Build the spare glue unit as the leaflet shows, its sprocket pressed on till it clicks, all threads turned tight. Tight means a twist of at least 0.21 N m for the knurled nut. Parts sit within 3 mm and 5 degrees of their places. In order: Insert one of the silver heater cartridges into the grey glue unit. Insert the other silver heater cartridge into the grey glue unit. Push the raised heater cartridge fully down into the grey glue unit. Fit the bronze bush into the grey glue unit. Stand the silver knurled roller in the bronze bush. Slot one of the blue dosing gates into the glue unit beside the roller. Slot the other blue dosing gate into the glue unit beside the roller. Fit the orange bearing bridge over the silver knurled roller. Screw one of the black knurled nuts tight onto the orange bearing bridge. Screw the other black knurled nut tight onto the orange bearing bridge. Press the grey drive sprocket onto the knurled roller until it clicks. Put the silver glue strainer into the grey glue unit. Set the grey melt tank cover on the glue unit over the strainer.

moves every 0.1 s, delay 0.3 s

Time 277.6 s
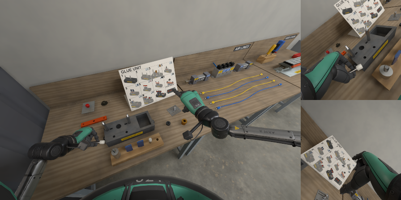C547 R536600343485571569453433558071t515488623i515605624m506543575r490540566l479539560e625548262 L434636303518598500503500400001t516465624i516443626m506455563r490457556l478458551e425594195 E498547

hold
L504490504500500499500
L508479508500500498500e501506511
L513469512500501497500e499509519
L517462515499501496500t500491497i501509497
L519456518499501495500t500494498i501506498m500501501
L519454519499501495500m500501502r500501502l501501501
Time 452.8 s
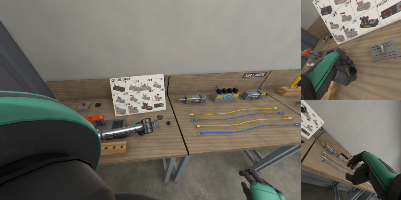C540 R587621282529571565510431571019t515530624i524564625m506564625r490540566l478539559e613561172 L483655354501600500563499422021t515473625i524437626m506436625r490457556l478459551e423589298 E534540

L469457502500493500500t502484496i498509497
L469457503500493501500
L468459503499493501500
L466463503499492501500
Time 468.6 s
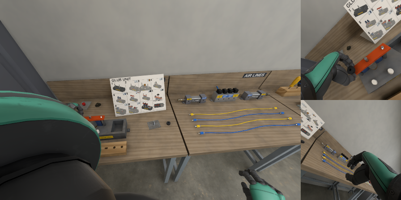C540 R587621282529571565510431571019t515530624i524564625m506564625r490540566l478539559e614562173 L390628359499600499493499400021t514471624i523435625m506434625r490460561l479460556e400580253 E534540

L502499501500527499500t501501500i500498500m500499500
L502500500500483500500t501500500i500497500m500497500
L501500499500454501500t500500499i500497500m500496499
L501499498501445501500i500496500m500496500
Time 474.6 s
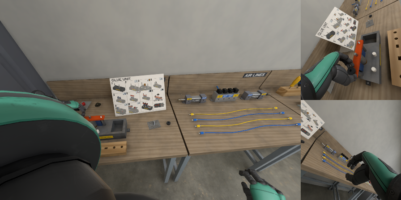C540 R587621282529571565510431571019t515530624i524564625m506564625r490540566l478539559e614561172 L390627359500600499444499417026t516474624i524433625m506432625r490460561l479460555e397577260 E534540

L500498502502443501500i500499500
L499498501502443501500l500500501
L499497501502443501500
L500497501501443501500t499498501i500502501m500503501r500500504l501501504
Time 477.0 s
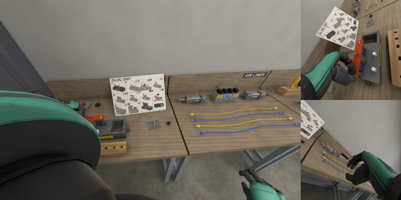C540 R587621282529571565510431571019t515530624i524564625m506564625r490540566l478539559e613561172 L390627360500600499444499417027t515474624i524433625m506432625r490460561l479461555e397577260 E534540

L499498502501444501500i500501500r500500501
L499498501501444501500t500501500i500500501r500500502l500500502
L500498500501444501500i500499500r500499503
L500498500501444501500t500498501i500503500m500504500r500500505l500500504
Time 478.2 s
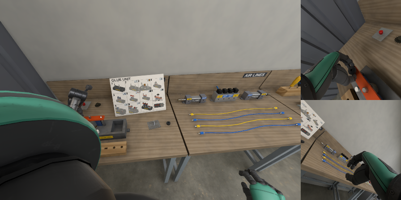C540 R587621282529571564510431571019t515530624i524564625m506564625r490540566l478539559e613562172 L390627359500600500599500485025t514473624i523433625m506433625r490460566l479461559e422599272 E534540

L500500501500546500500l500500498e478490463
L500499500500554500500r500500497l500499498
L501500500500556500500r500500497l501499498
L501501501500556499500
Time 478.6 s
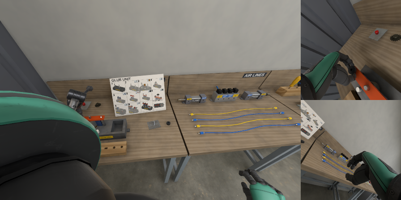C540 R587621282529571565510431571019t515530624i524564625m506564625r490540566l478539559e613561172 L390628359500600500595500468021t515471624i523434625m506436624r490460562l479461556e420598268 E534540

L502500501499555499500i499511497m500508497r500499497l500499498
L503500500500555499500
L503501500500556499500
L503501500500556499500r499499499l500499499
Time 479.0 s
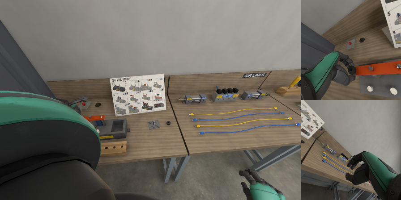C540 R587621283529571565510431571019t515530624i524564625m506564625r490540566l478539559e614561173 L390627360500600499541499409021t515470624i524434625m505436624r491460559l479460553e409590254 E534540

L503501499499556499500t502488497i499506499m500505499
L503500499499556499500t501497500i500501500m500501500r500500501l500501500
L503500499499542499500t501500500i500499500m500499500r501501501l500501501
L503500499499501499500t500500499i500498500m500498500
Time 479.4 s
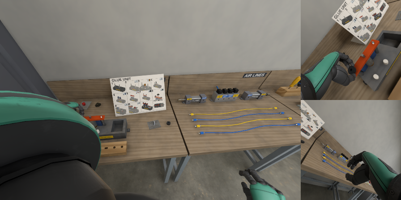C540 R587621283529571565510431571019t515530624i524564625m506564625r490540566l478539559e614561173 L390627360499600500453499412020t514471624i524435625m505436624r490459557l479458552e397577262 E534540

L502501499499463499500t500500499i500497500m500497500
L502501498500447500500t500500499i500496500m500496500
L502500498501444500500i500498500e514519463
L501499499501443500500t501500500e523527474
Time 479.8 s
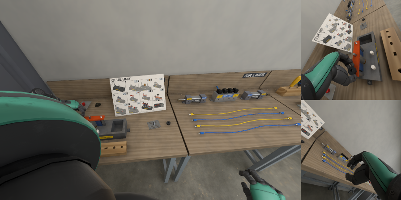C540 R587621282529571564510431571019t515530624i524564625m506564625r490540566l478539559e614561172 L390627360499600500429499429026t513475624i524434625m505435624r491460558l478459552e397576264 E534540

L500500501500443500500i500501500
L500500501500444500500m500501500e527529500
L500499501501444501500t500501500r500500501l500500501
L500499500501443501500t501502500i500499500m500499500r499501502l501501502
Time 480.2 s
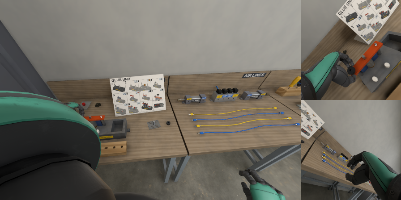C540 R587621283529571565510431571019t515530624i524564625m506564625r490540566l478539559e613562173 L390627360500600500504500400029t514475623i524431625m505431624r491460558l478459552e405586253 E534540

L500499500500443501500t501498501i500502501m501502501r499500508l501502507
L500499500500443500500i500503501m501503501e525515542
L500499500500457501500
L500500500499498501500t501499500i500501500m500500499
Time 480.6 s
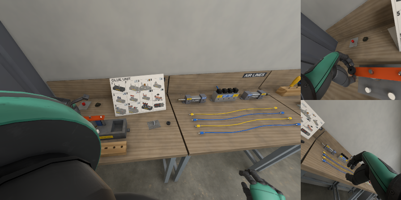C540 R587621282529571565510431571019t515530624i524564625m506564625r490540566l478539559e613561173 L391627360501600500568500427029t514475623i524432625m505431624r491460559l478459553e414595258 E534540

L500500499499536500500t501494498i499503498m500503498r500500499l500500499
L500500498499553500500t501486496i499507498m500506498r500500497l500500497e475484462
L500499498500556500500t501481494i498509497m500509497
L500500499500556500500r500500497
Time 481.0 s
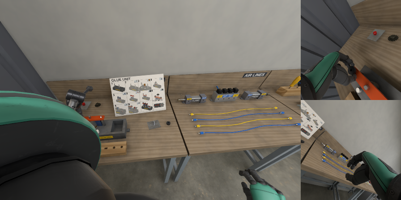C540 R587621282529571564510431571019t515530624i524564625m506564625r490540566l478539559e613561172 L390627360500600500594500467025t515473624i524434626m506432625r490460566l479461559e420598267 E534540

L501500500500555500500t500483495i499511497m499511497r500500497l501499497
L501500500500555499500i499511497m499510497
L501500500500556499500r500500497
L500500500500556499500t500482494i499509497r500499497l500500498e484482525
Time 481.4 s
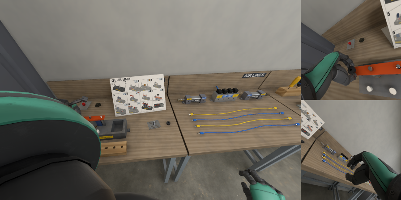C540 R587621283529571565510431571019t515530624i524564625m506564625r490540566l478539559e614562173 L391628360500600499541499409021t517470623i523435625m506433625r490460563l479461557e409590254 E534540

L501500500500556499500t500488497i499505499m500506498r500500499
L501500500500556499500t500497500i500501500m500501500r500500501l500500501
L501499500500542499500t500501500i500499500m500499500
L501500501500500500500i500498500m500498500
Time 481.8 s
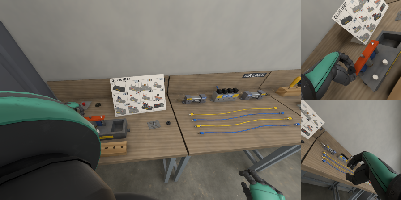C540 R587621283529571565510431571019t515530624i524564625m506564625r490540566l478539559e614562173 L390627360499600499462499408020t516471624i524436625m505435625r490460560l479460554e399579258 E534540

L502500500500463500500t500501499i500497500m500497500
L501500498500447500500t500500499i500496500m500496500
L500499499501444501500t500501499i500496500m500498500
L500499501501445501500t500501500m500499500
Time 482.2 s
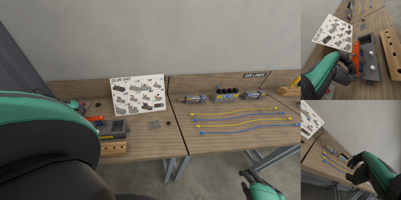C540 R587621282529571564510431571019t515530624i524564625m506564625r490540566l478539559e614561172 L390627359500600500424500435024t516474624i524436625m505434625r490460560l479460555e397575268 E534540

L501499502501446500500i500499500
L500499502501445500500t500501500r500500501
L499498501501444501500
L499497501501443502500
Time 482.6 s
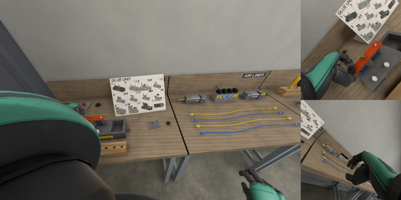C540 R587621283529571565510431571019t515530624i524564625m506564625r490540566l478539559e613562173 L390628359500600499502499400029t516475624i524431625m505430625r490460561l479460555e403583253 E534540

L500498500501443502500t499499501i500501501m501499501r500500505l500501505
L500498501501444501500t499498501i500503501
L500498501501449501500t499497501i500499500m501499500
L500498501500469501500t500499500i500501500m500502500
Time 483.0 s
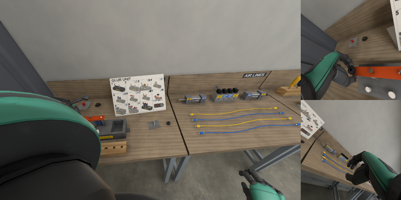C540 R587621283529571565510431571019t515530624i524564625m506564625r490540566l478539559e613562173 L390628359501600499567499426030t516476623i524431625m505430625r490460561l479460555e410592257 E534540

L500498500500489501500t501493499i500504499m500506499r500500499l500500499
Lt502486496i499509498m500509497r500500497l501500497
L500499499t502479493i499512497m500511496
Lt501483495i499509498m500507498r500500497l501499497
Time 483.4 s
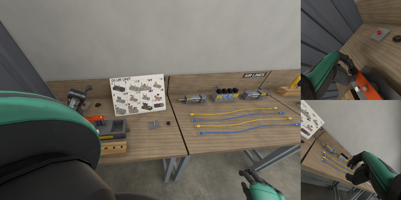C540 R587621282529571564510431571019t515530624i524564625m506564625r490540566l478539559e613562172 L390627360501600500599499484028t515474625i524431625m506429625r490460566l479461560e419598271 E534540

Lt501482494i498511497m499508497r500500497l501500497
L500499500499514500500t501481494
L500500500499537500500t501480494i498511497m499509497r500500497l500500498e481492469
L500500499500551500500r500500497l500500498
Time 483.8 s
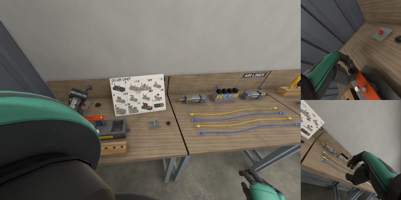C540 R587621282529571565510431571019t515530624i524564625m506564625r490540566l478539559e613562173 L391627360500600500599500485021t516471624i524435625m507434624r490460563l479461557e420598272 E534540

L500500499500555499500
L500500500500556499500r499499497l500499498e473475469
L501501500500556500500t501483494m500508497
L502501500500555500500t500485496i499509498m500507498
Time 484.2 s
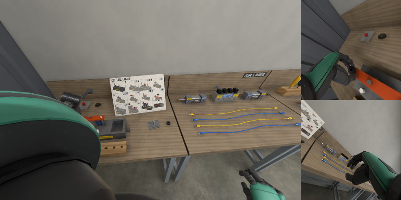C540 R587621282529571565510431571019t515530624i524564625m506564625r490540566l478539559e613561172 L390627360500600499583500444021t515471624i524435625m506434625r491460560l479461554e414594262 E534540

L502501500500554499500t500487496i499508498m500506498r500499499l500499499
L501501500500554498500t501488497i499507498
L501501500499555499500t502489497i499506498m501505498r500498499l500499499e489486528
L502501500499555499500t501494499i500503500m500502500r500499500
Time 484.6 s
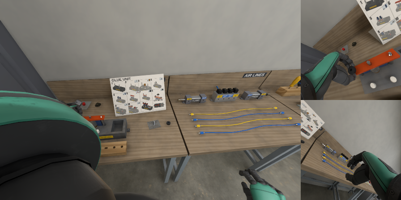C540 R587620283529571565510431571019t515530624i524564625m506564625r490540566l478539559e614561173 L390627360499600499515499401021t514471624i524435625m506434625r490459557l479460552e402583253 E534540

L502501500500556499500t500499500i500499500m500500501r500501500l500501501
L501500500500531499500t501500500m500499500l500501501
L501500500500487500500t500500499i500497500m500498500
L501501500500456500500t499500499i500497500m500497499
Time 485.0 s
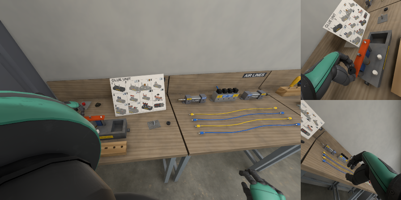C540 R587621282529571565510431571019t515530624i524564625m506564625r490540566l478539559e614561173 L390627360499600499431499428022t513473624i524436625m506434625r490458556l478459551e396573268 E534540

L501500499500445500500t500501499i500496500m500496500
L500499499501444500500t500502500i500495500e515519467
L500499501501446501500e520525477
L500499502501446501500i500499500
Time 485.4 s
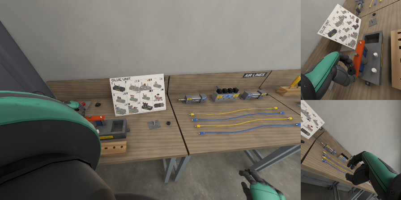C540 R587621282529571565510431571019t515530624i524564625m506564625r490540566l478539559e613561172 L390627360500600499450499413027t513475624i524434625m506432625r490459557l478460552e397576258 E534540

L500500502501445501500t501501500i500499500r500500503l501500502
L499498501501443501500r500501504l500500503
L499498500501443501500
L499498501501444501500t501496500i500504500m501504500r500500507l501501506
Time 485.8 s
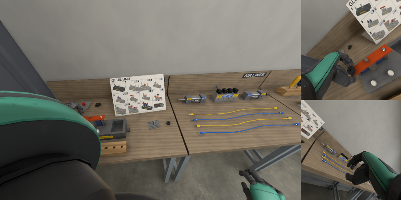C540 R587621282529571565510431571019t515530624i524564625m506564625r490540566l478539559e613561172 L391627359501600499527499404032t513476624i524430625m506430625r490459557l478460552e406587253 E534540

L500499501500444501500
L500499501500464501500i500504500m500504500
L500499501500507501500t501500500i500501500m500500501
L500499499499541501500t501497499i500502499m500502499e480487468
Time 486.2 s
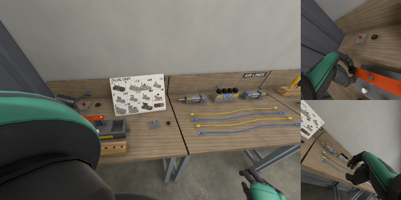C540 R587620282529571565510431571019t515530624i524564625m506564625r490540566l478539559e613561173 L390627360501600500589499455029t514475624i524431625m506431625r490460563l478461557e417597267 E534540

L500499498499554500500t501490498i499504499m500504498r500500497l500500498
L500499499500556499500t501485496i499508498m500508497
L501500500500556499500t501484495i499509498m500509497l501500497
L502500501500556500500t501484495i499510497r500500497l501499497
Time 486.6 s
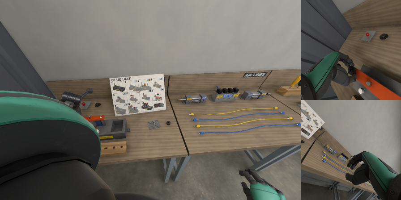C540 R587621282529571564510431571019t515530624i524564625m506564625r490540566l478539559e613561172 L390627359500600499585500447026t515473624i524433625m506433625r490460566l479461559e415595262 E534540

L502500501500554499500t501484495i499510497m499511496
L502500500500553499500t501483495r500500497l500500498
L502500500501554499500r500500497l500500498
L502500500500556499500t501489497i499505499m500506498r500500499l500500499
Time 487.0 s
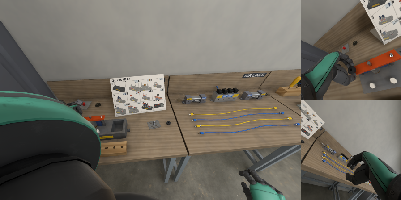C540 R587621282529571565510431571019t515530624i524564625m506564625r490540566l478539559e614562173 L390627360500600499518499402021t515470623i524434625m506433625r490460563l479461556e404584253 E534540

L502500500500556499500t500498500i500501500m501501500r500500501l500500501
L502499500500539499500t500501500i500498500m501499500
L502499500500496499500t500501500i500497500m501498500
L502500500500460500500t500500499i500496500m500497500
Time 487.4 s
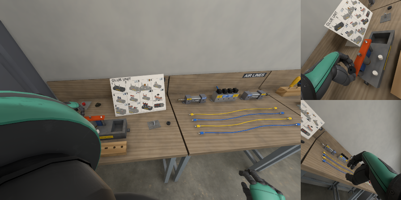C540 R587621283529571565510431571019t515530624i524564625m506564625r490540566l478539559e614561173 L390627360499600499434499425021t515471624i524436624m505434624r490460559l479460554e396574268 E534540

L501500499500446500500t500499499i500498500m500497500
L501499499501445500500e515520464
L501499500501445501500e521526474
L500499502501445501500
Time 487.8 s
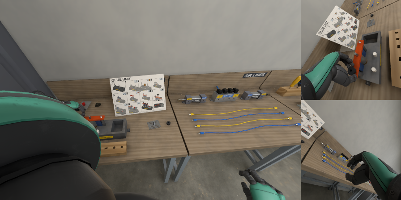C540 R587621282529571564510431571019t515530624i524564625m506564625r490540566l478539559e614561172 L390628359500600499438499421026t515474624i524433624m506432625r490460561l479460555e396575263 E534540

L500498502502445501500
L499497501502444501500
L499497500501443501500
L500498501501443501500t500500501i500501501m500503501r500500505l500501504
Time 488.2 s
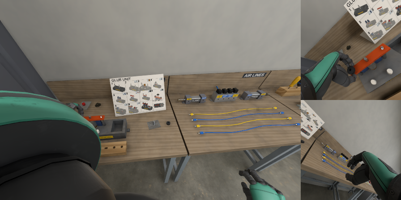C540 R587621282529571565510431571019t515530624i524564625m506564625r490540566l478539559e613561172 L390628359501600499523498403027t515473623i524432624m506430625r490460561l479460555e406587253 E534540

L500498501501443501500t500499501i500498501m500504501
L500498500500450501500
L500498500500471502500i499501500m500501499
L500498500500490502500t501491498i499507499m500504498r500500499l500499499
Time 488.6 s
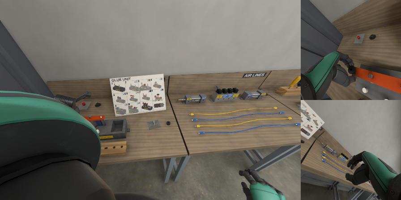C540 R587621283529571565510431571019t515530624i524564625m506564625r490540566l478539559e613561173 L391628360501600500582499442027t515473623i524431625m506431625r490460562l479461556e415595262 E534540

Lt501485496i499510498m500507497r500500497l501500497
Lt501486496i499507498l501499497
Lt501486496i499508498m500507498r500500497
Lt501485496r500500497l501500498
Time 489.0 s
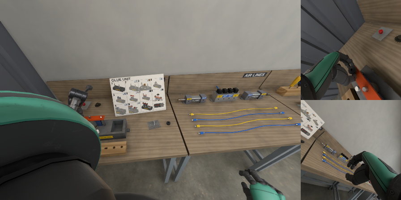C540 R587621282529571564510431571019t515530624i524564625m506564625r490540566l478539559e613561172 L391627359500600500599500485025t515473624i524432625m506433625r490460566l479461559e421598272 E534540

L500498500l500500498
Lm500507498r500500497l500500498
L500498500t501484495i499508498r499500497l500500498
Lm499508497l500499498
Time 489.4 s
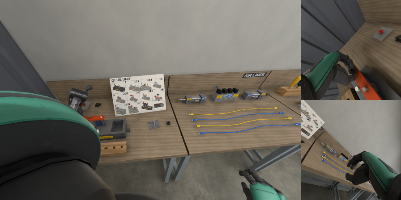C540 R587621282529571565510431571019t515530624i524564625m506564625r490540566l478539559e613561172 L391627359500600500599500485022t515471624i524434625m506434625r491460561l479461555e421598272 E534540

Lt501483495r500499498l500499498
Li499509498r500499498
L500498500500516499500t501482495l500499499e490496486
L500498500500539499500m500508497r500499499l500499499
L500499500500552500500
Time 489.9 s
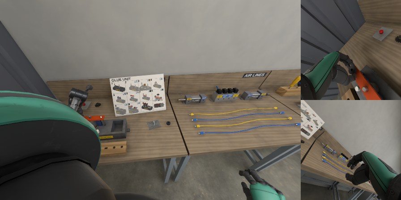C540 R587621282529571565510431571019t515530624i524564625m506564625r490540566l478539559e613561172 L391627359500600500599500485022t515471624i524434625m506435625r490460558l479460553e421598272 E534540

L500499500500555500500t502484495i499507498m500507497r500499499e474481463
L501499500500555500500t501486496i499506498m500506498r499499499
L502500500500556499500t501489497i499505498m500505498
L502500500500556499500t501490497r499499499
